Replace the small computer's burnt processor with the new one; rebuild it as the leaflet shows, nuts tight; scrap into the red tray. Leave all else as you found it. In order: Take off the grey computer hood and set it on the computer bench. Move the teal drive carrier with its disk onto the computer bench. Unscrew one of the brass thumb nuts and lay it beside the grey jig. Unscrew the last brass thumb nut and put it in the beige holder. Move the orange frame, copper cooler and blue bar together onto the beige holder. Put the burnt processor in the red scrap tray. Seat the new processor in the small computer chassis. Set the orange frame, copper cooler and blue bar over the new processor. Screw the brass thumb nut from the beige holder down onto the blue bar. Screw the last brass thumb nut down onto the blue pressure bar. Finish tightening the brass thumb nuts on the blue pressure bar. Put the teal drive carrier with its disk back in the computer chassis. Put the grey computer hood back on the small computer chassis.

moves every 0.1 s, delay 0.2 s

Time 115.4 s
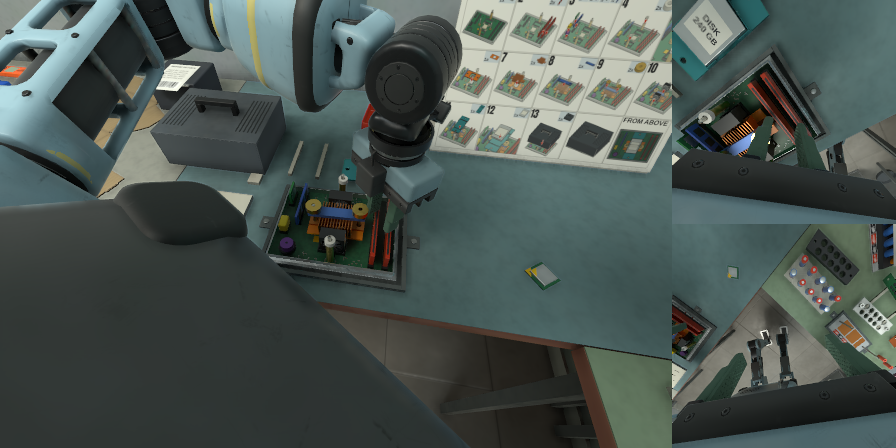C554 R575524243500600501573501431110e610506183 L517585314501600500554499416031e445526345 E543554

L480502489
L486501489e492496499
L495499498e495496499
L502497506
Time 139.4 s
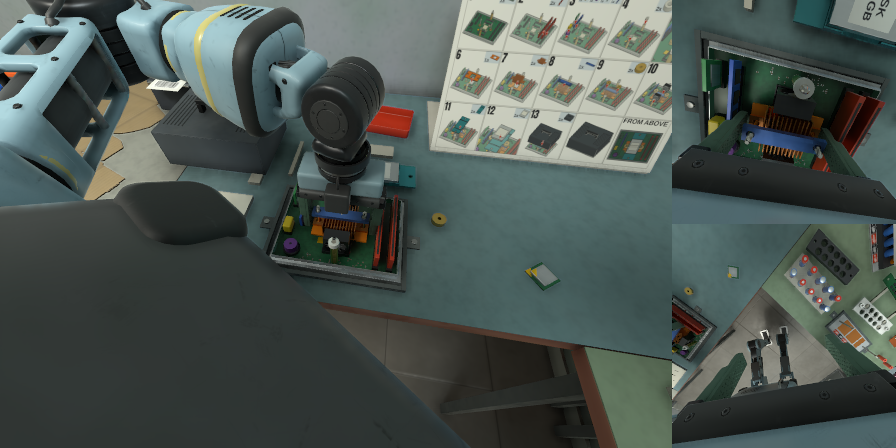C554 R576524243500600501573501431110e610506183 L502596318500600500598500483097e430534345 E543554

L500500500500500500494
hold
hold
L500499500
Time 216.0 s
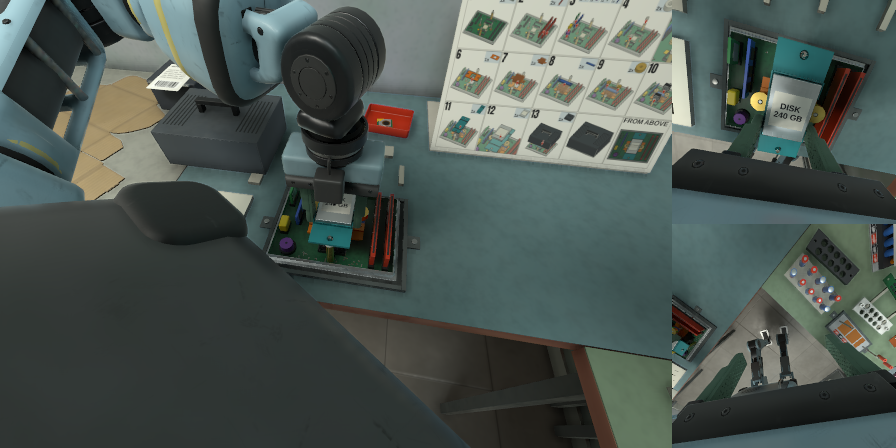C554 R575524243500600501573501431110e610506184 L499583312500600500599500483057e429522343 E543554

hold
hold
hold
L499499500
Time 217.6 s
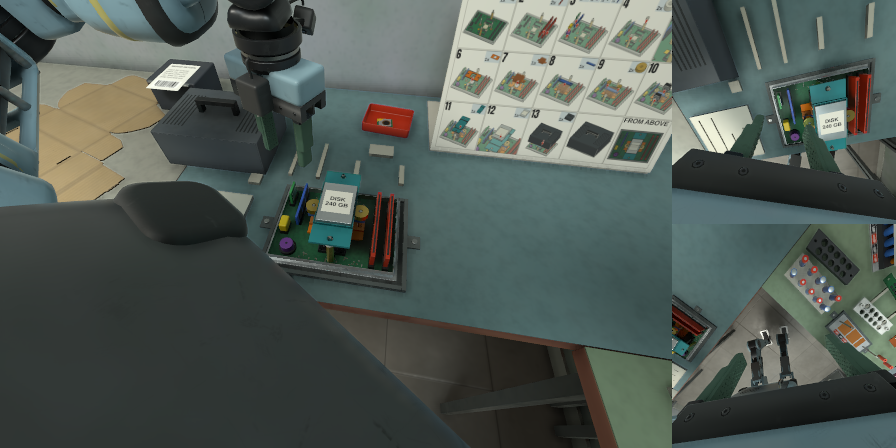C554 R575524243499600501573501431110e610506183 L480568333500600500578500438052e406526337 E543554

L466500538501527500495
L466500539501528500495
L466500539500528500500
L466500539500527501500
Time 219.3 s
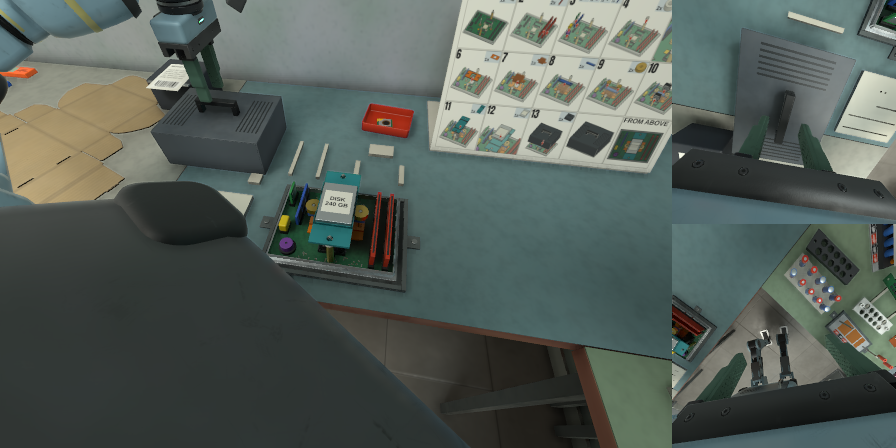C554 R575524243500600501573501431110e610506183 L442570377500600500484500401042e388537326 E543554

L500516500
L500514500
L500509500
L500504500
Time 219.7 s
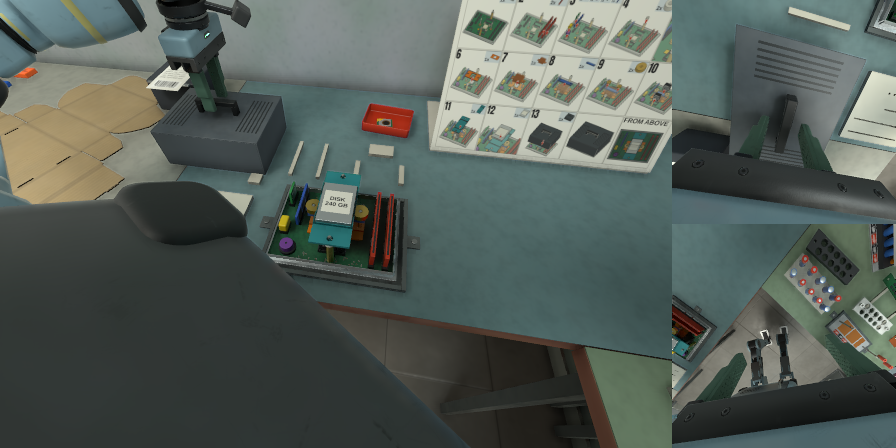C554 R575524243500600501573501431110e610506183 L442576377500600500483500402042e388538326 E543554

hold
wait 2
L500500500500500500493
hold
hold
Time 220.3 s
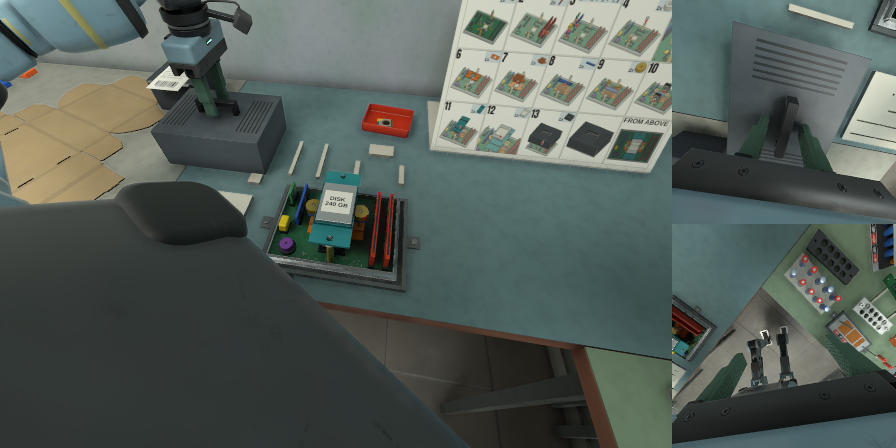C554 R575524243500600501573501431110e610506183 L442577377500600500483500402042e387538325 E543554

L500500500500500500493
hold
L500500500500500500493
hold
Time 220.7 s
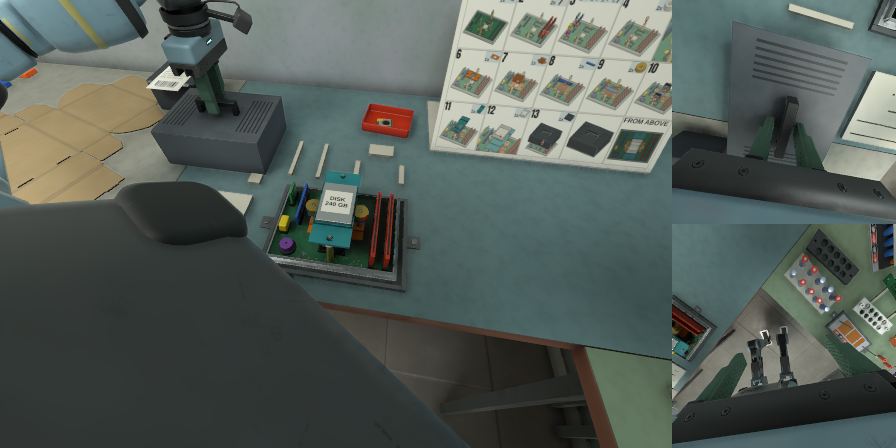C554 R575524243500600501573501431110e610506183 L442577377500600500483500402028e387538325 E543554

L500500500500500500493
hold
L500500500500500500495
hold
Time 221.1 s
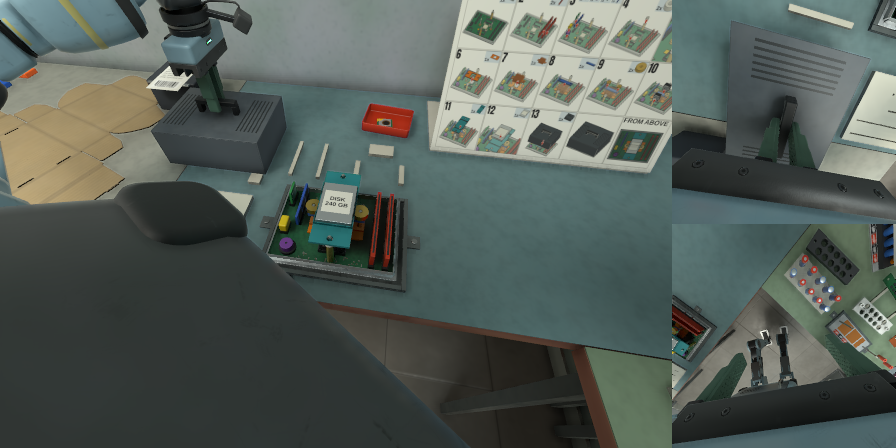C554 R575524243500600501573501431110e610506183 L442577377500600500483500402014e387538325 E543554

L500500500500500500495
hold
L500496500
L500490500
L501478500
L501468500
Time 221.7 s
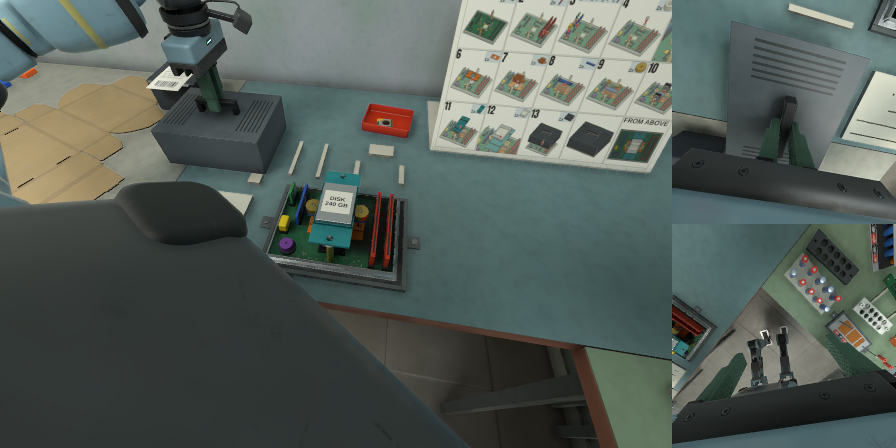C554 R575524243500600501573501431110e610506183 L442577377500600500483500402013e387538325 E543554

L502458499
L504454497
L510464491
L516478485
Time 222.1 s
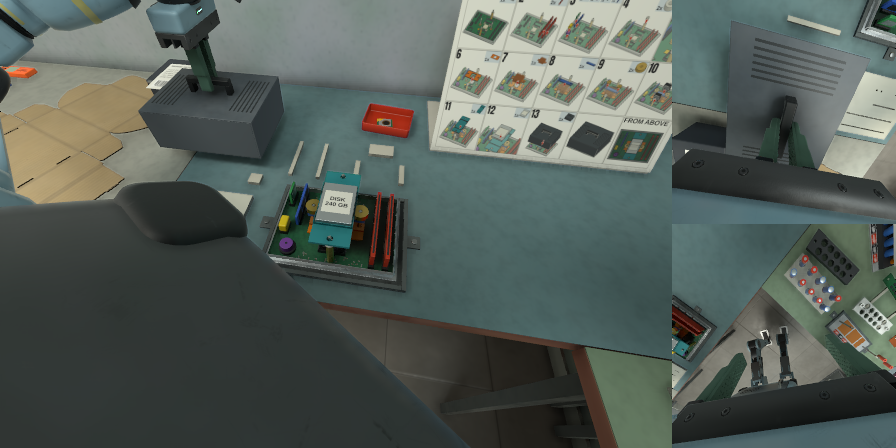C554 R575524243500600501573501431110e610506183 L443564377500600500483500402013e390536327 E543554

Re500500499 L518484481e503490501
L524489475
L532493467
L536498464500500500500
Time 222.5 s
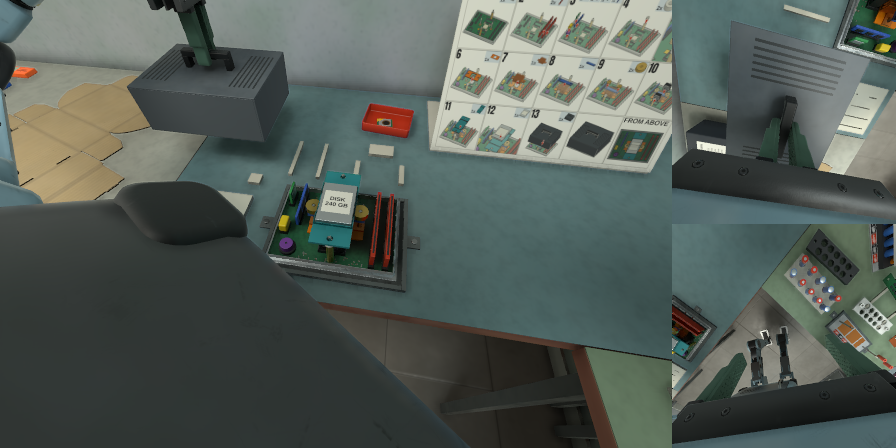C554 R575524243500600501573501431110e610506183 L448553371500600500483500402013e393532329 E543554

L536500464
L536500464
L536499464
L536499464
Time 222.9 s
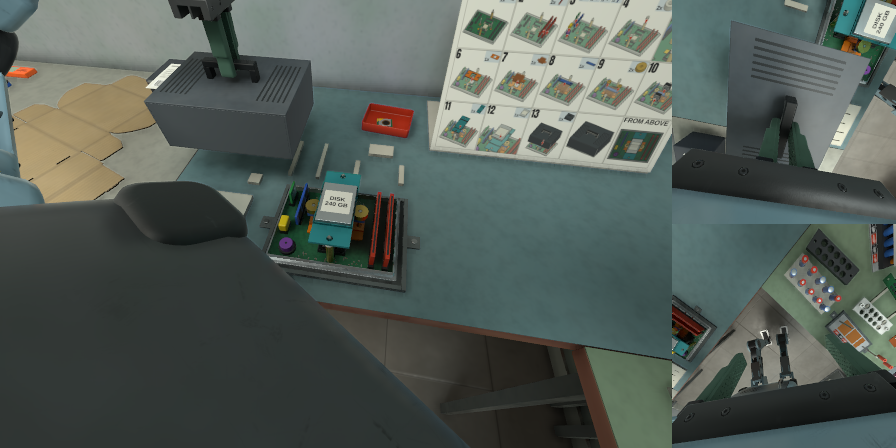C554 R575524243500600501573501431110e610506183 L463552356500600500483500401013e397529332 E543554

L536499464
L536499464
L536499464
L536500464e533482508
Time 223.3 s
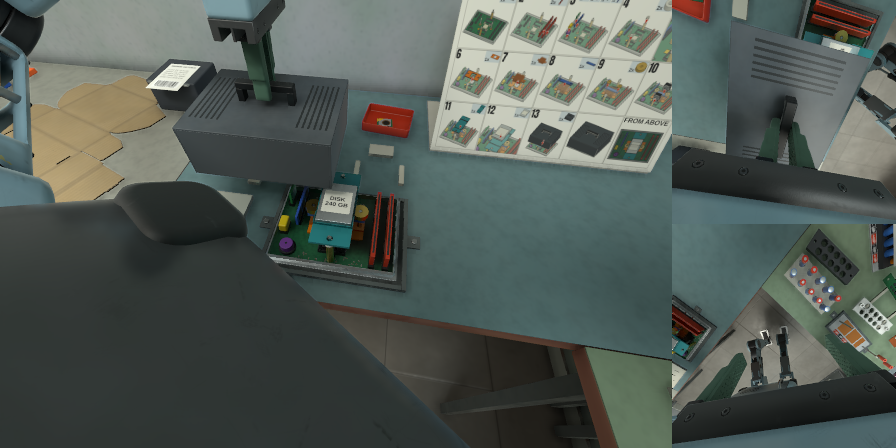C554 R575524243500600501573501431110e610506183 L478552341500600500483500401013e406524336 E543554

L536500464e535482507
L531502469e532487506
L524507476e526491504
L514509486
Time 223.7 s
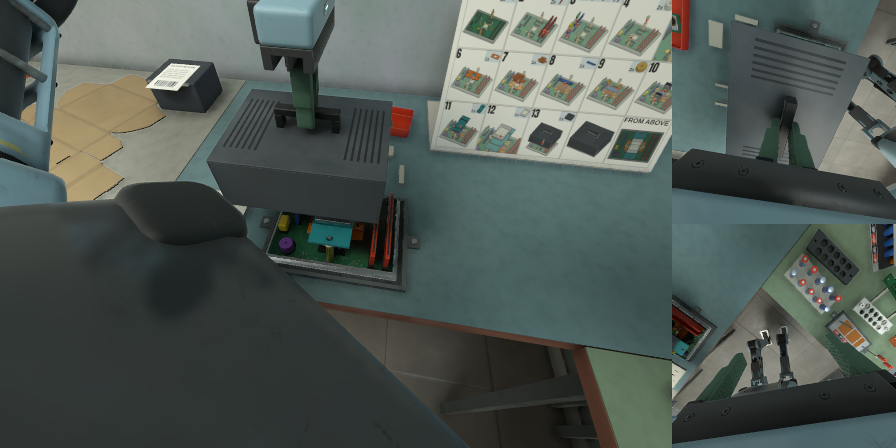C554 R575524243500600501573501431110e610506183 L493552325500600500483500401013e420517340 E543554

L506509494
L502506499
hold
L500499500
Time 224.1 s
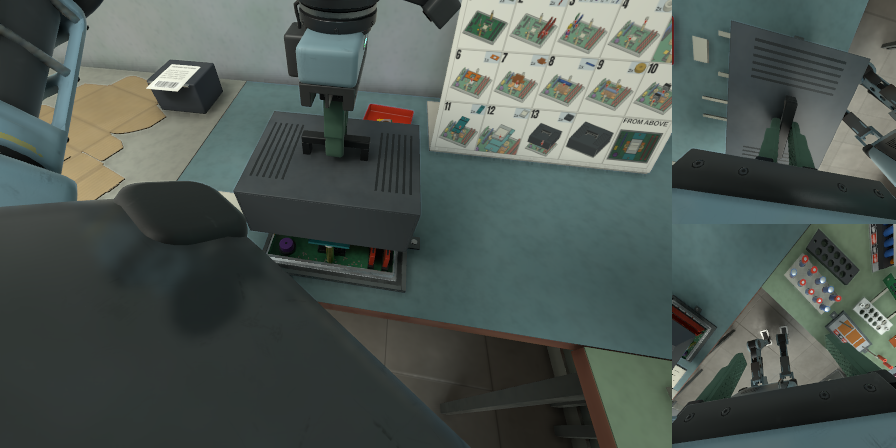C554 R575524243500600501573501431110e610506183 L500556318500600500483500401013e428515341 E543554

hold
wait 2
L501502500
L501507499501501500500
L500515499
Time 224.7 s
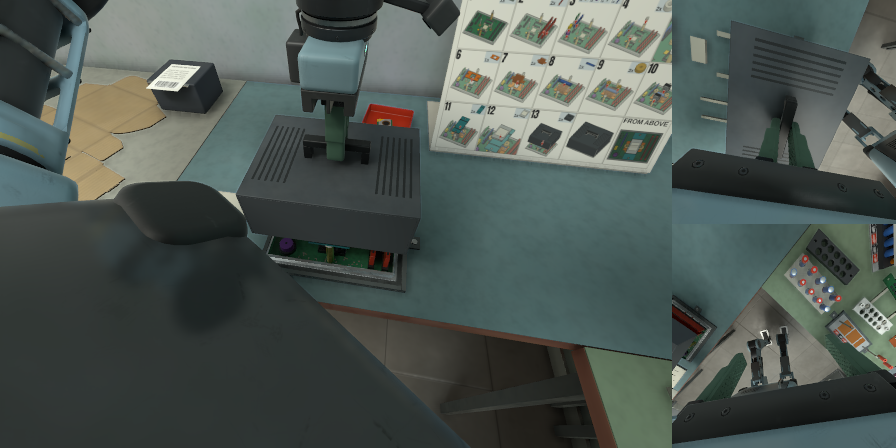C554 R576524243500600501573501431110e610506183 L500557318500600500483500401013e428516341 E543554

L500521499
L500524500
L499524500
L499520500
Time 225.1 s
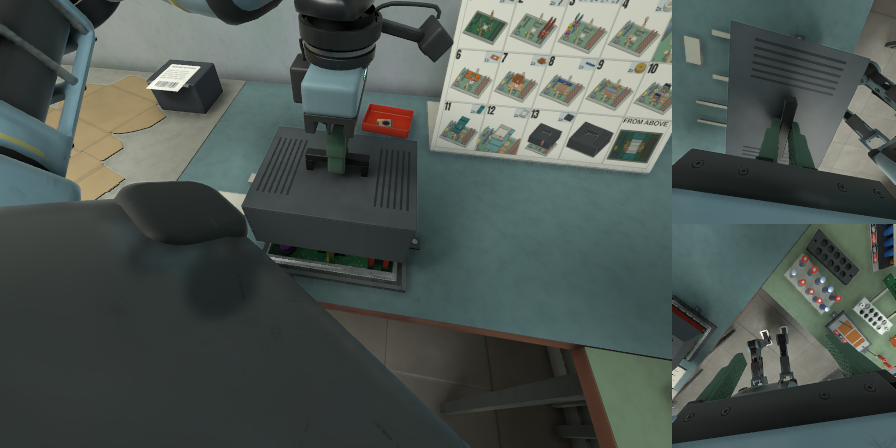C554 R576524243500600501573501431110e610506183 L501563318500600500482500402013e428518342 E543554

L500515500
L500510499e500501500
L500508499
L500506500
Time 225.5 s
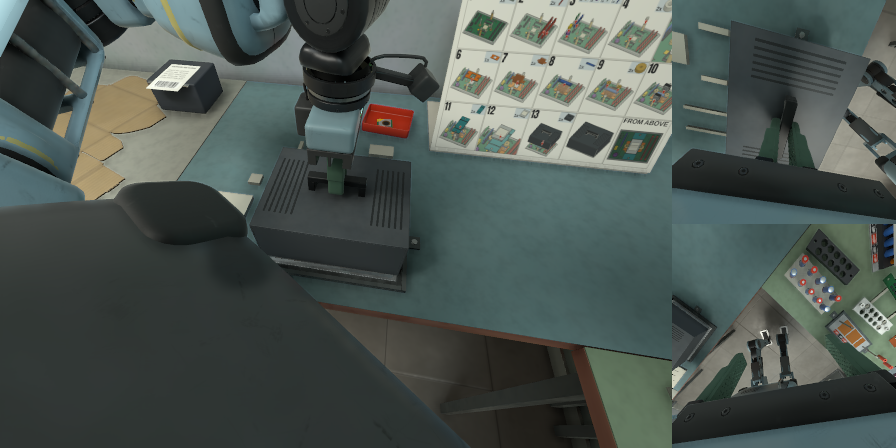C554 R576524243500600501573501431110e610506183 L500572318500600500482500402013e428523343 E543554

L500505500
L500502500
L500501500500500500500
hold
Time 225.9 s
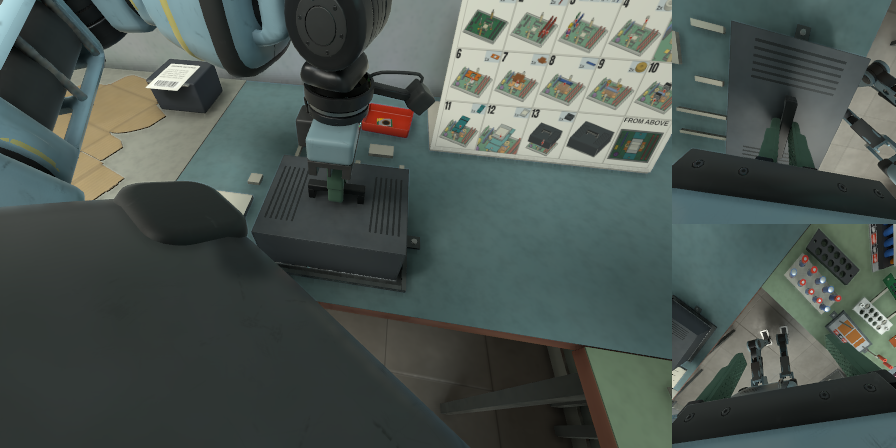C554 R575524243500600501573501431110e610506183 L500575318500600500482500402013e427523343 E543554

hold
L500502500500500500532
hold
hold
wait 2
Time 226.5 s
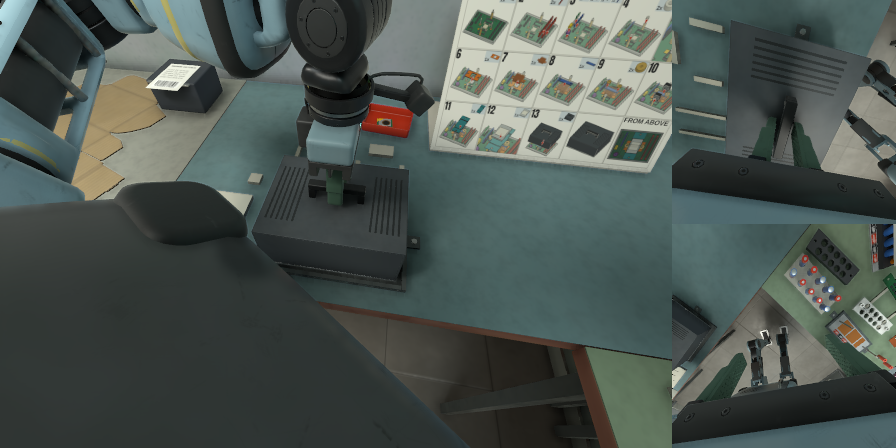C554 R575524243500600501573501431110e610506183 L500576318500600500482500402030e427523343 E543554

hold
L500497500
L500492500
L500484500
L500474500
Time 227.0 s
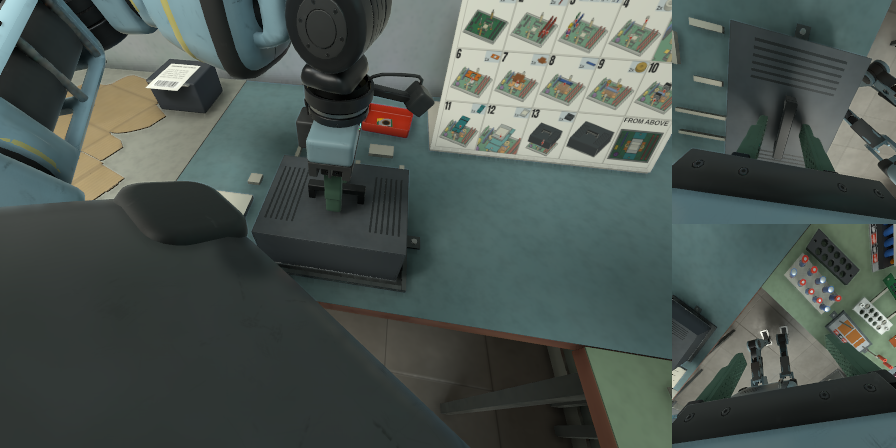C554 R575524243500600501573501431110e610506183 L500575318500600500482500402045e427523343 E543554

L492468504
L479467510
L471473514e470496491
L469483514
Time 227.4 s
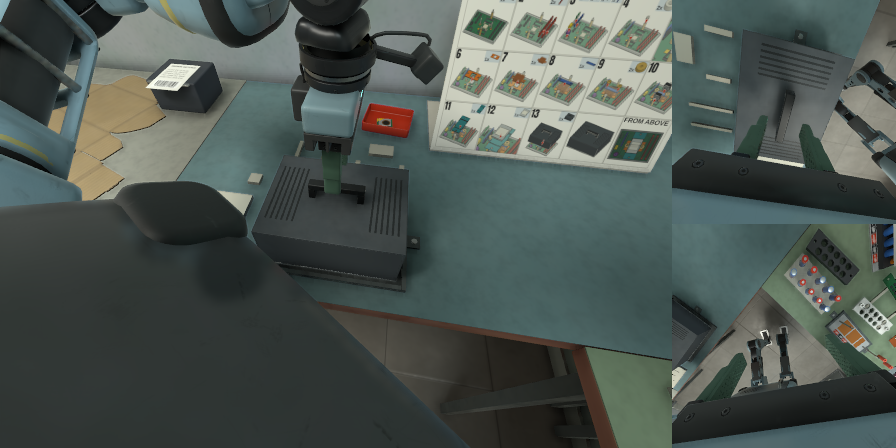C554 R575524243500600501573501431110e610506183 L500567318500600500482500402045e426520342 E543554

L474490511
L483495508
L491497505
hold
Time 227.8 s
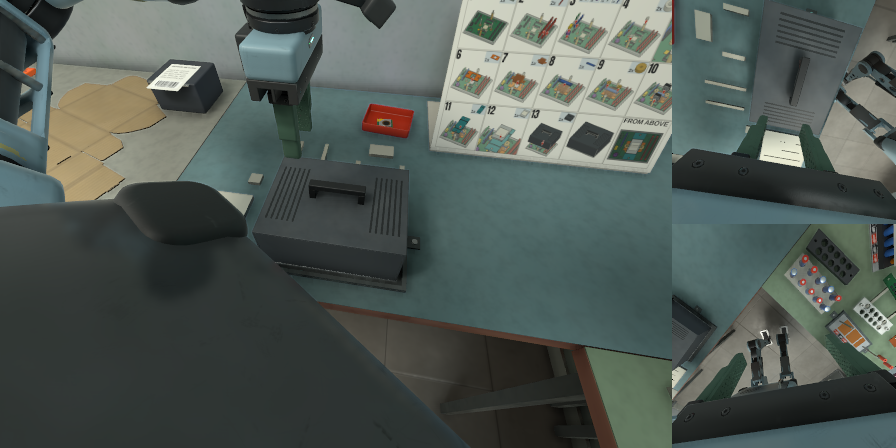C554 R575524243500600501573501431110e610506183 L487557324500600500482500402045e413521339 E543554

hold
hold
hold
hold
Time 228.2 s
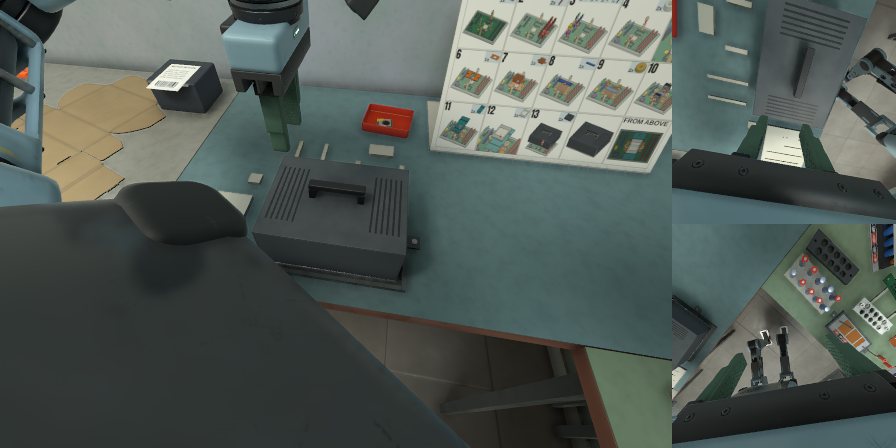C554 R575524243500600501573501431110e610506183 L484556325500600500482500402045e411522338 E543554

hold
hold
hold
hold
